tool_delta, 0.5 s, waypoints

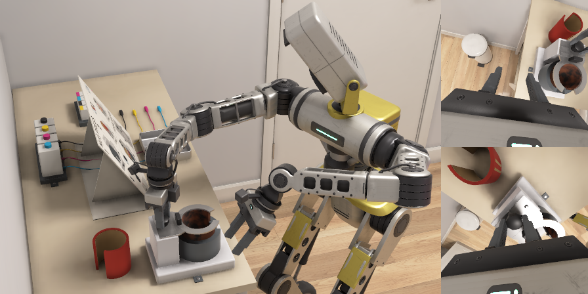R -145 1197 1387, 0 100 1, 30 -1 95, 32. L 39 1150 1248, -55 82 -17, -29 0 96, 52. Base. Camera 1355, 0 57 82, 100 -1 0

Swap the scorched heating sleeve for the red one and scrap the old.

R501499500500501375468 L500500500 B500500500
